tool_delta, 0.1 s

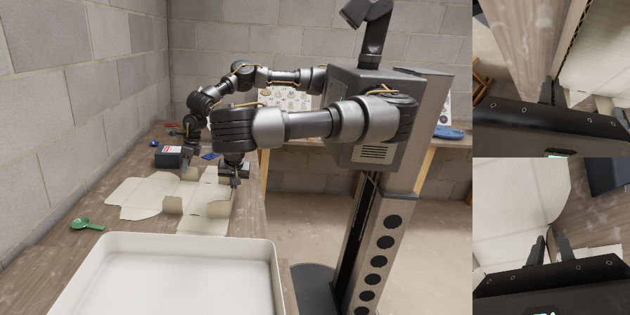R -185 519 1031, -21 98 2, 10 0 99, 26. L 19 519 911, 4 91 41, -99 0 10, 3. Base. Camera 581, 2 41 91, 100 -5 0

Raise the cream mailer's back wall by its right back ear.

R501500501500500500494 L506501506500501500498 B500500500
